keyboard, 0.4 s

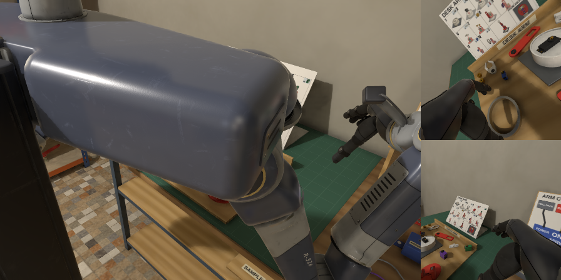R 280 328 533, -35 79 49, 44 -32 84, 96, tips 15 -12 123, 21 106 124, 4 106 125, -13 107 122, -28 104 102. L -226 592 977, 0 100 0, -68 0 -73, 96, tips 15 12 123, 24 -106 124, 6 -106 126, -10 -40 66, -21 -39 60. Base. Camera 657, 2 55 84, 100 -3 0

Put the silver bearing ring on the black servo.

L> d1 f26 i1
